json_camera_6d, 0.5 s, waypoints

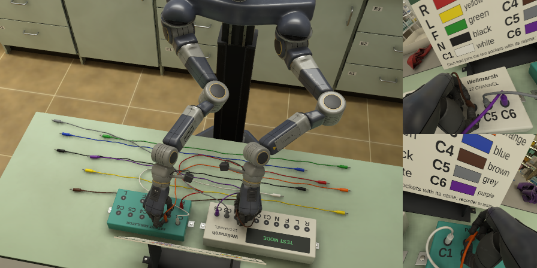R -121 291 1494, 20 69 70, -50 69 -53, 6, tips 18 32 106, 18 62 108, 7 44 74, -10 40 66, -21 40 59. L 120 277 1489, -25 59 77, -10 -80 59, 6, tips 17 -32 106, 18 -63 108, 7 -43 74, -10 -41 66, -22 -39 60. Base. Camera 1427, 1 -61 -80
{"right": {"position": [-0.121, 0.291, 1.494], "rotation": [0.842, 0.245, -0.481, -0.501, 0.686, -0.527], "gripper": 0.006, "thumb": [0.018, 0.032, 0.106], "index": [0.018, 0.062, 0.108], "middle": [0.007, 0.044, 0.074], "ring": [-0.010, 0.040, 0.066], "little": [-0.021, 0.040, 0.059]}, "left": {"position": [0.120, 0.277, 1.489], "rotation": [-0.963, -0.072, -0.260, -0.098, -0.805, 0.586], "gripper": 0.006, "thumb": [0.017, -0.032, 0.106], "index": [0.018, -0.063, 0.108], "middle": [0.007, -0.043, 0.074], "ring": [-0.010, -0.041, 0.066], "little": [-0.022, -0.039, 0.060]}, "base": [0.000, 0.000, 0.000]}

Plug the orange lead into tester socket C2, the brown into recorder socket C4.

{"right": {"position": [-0.123, 0.291, 1.495], "rotation": [0.842, 0.245, -0.481, -0.501, 0.686, -0.528], "gripper": 0.000, "thumb": [0.018, 0.036, 0.105], "index": [0.019, 0.055, 0.106], "middle": [0.007, 0.044, 0.074], "ring": [-0.010, 0.040, 0.066], "little": [-0.021, 0.040, 0.059]}, "left": {"position": [0.122, 0.279, 1.489], "rotation": [-0.963, -0.072, -0.260, -0.098, -0.805, 0.585], "gripper": 0.001, "thumb": [0.018, -0.035, 0.105], "index": [0.019, -0.054, 0.106], "middle": [0.007, -0.043, 0.074], "ring": [-0.010, -0.041, 0.066], "little": [-0.021, -0.039, 0.059]}, "base": [0.000, 0.000, 0.000]}
